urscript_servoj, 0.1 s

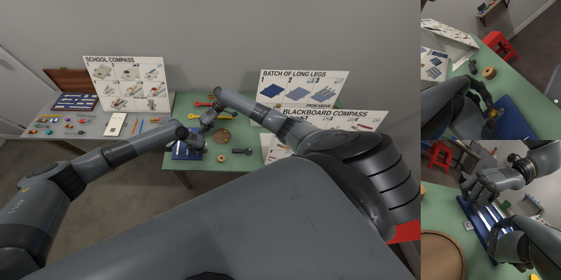R joints 25 38 -32 77 92 -74 -84, 516 -180 20, -2 15 -99, -12 98 15, 0, tips 35 77 94, 30 110 120, 6 40 65, -13 37 60. L joints 52 26 -80 89 87 -51 -55, 413 -85 24, 0 2 -100, 45 89 2, 8, tips 17 -29 107, 25 -64 109, 6 -44 74, -13 -40 66. Torso joints 739. Base. Head -24 61. Camera 109 -25 695, 44 -19 -88, -40 -92 0
servoj([0.4414, 0.6650, -0.5590, 1.3450, 1.5974, -1.2912, -1.4655]) # right
rq_move(255) # right
set_thumb([0.035, 0.077, 0.094]) # right
set_index([0.030, 0.110, 0.120]) # right
set_middle([0.006, 0.040, 0.065]) # right
set_ring([-0.013, 0.037, 0.060]) # right
servoj([0.9135, 0.4533, -1.3885, 1.5563, 1.5162, -0.8971, -0.9560]) # left
rq_move(233) # left
set_thumb([0.017, -0.029, 0.107]) # left
set_index([0.025, -0.064, 0.109]) # left
set_middle([0.006, -0.044, 0.074]) # left
set_ring([-0.013, -0.040, 0.066]) # left
set_torso([0.739])
set_base([0.000, 0.000, 0.0000])
set_head([-0.4130, 1.0726])

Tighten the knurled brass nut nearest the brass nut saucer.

servoj([0.4412, 0.6642, -0.5642, 1.3433, 1.5882, -1.2861, -1.4641]) # right
rq_move(254) # right
set_index([0.030, 0.107, 0.122]) # right
servoj([0.8000, 0.5495, -1.4122, 1.7241, 1.0906, -0.7099, -0.3464]) # left
rq_move(232) # left
set_base([0.000, 0.000, -0.0001])
